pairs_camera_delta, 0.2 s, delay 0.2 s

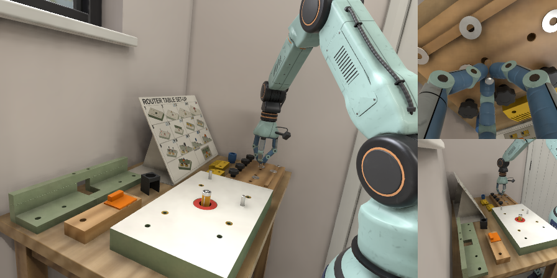R 200 77 937, -11 97 23, -99 -8 -11, 4, tips 0 -8 146, 9 6 146, -10 5 146. Base. Camera 312, 10 -97 -23

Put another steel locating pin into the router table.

position x=-24 y=-20 z=-80 rotation rx=-0.1 ry=+0.0 rz=+0.0 grip=-4 thumb thumb_x=+0 thumb_y=+14 thumb_z=-8 index index_x=-16 index_y=-10 index_z=-11 middle middle_x=+18 middle_y=-11 middle_z=-12 | base forward=+0 left=+0 turn_left=+0.0
